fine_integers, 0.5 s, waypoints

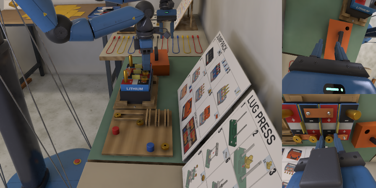R 526 -29 118, 0 0 -100, -8 100 0, 33. L 636 218 160, -2 -41 -91, -100 4 0, 40. Base. Camera 513 -1028 570, -1 86 -51, 100 -1 -4
52637,-2911,11750,1297,-31378,76,3272,63595,21788,16019,19497,-20224,4131,4049,0,0,0

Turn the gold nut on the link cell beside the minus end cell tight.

52652,-2956,11739,-1286,-31371,70,1273,63614,21793,16058,19497,-20224,4132,4049,9,-28,7
